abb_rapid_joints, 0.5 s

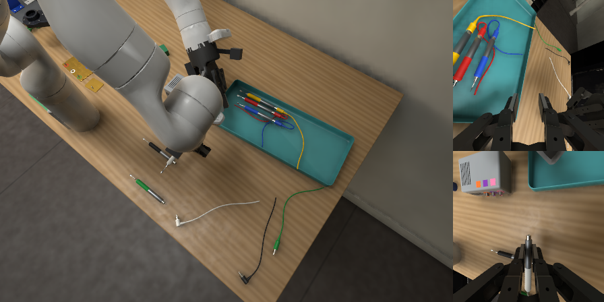R joints -42 39 -9 106 -7 54 -92, 374 -480 74, -15 34 -93, 73 -60 -33, 11. L joints 47 61 -18 70 -13 4 -20, 474 -386 95, 24 -71 -66, -37 -70 61, 34. Camera 456 -775 654, 3 40 -92, 99 -12 -2
T_ROB_R: MoveAbsJ [-41.7,38.6,-9.0,106.4,-7.4,53.9,-92.1], vmax, fine, tool0;
T_ROB_R: g_MoveTo 10.7;
T_ROB_L: MoveAbsJ [46.5,61.0,-18.4,70.4,-12.8,3.9,-19.8], vmax, fine, tool0;
T_ROB_L: g_MoveTo 33.9;

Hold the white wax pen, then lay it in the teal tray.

T_ROB_R: MoveAbsJ [-44.7,42.2,-6.4,102.8,-24.4,55.0,-109.9], vmax, fine, tool0;
T_ROB_R: g_MoveTo 0.0;
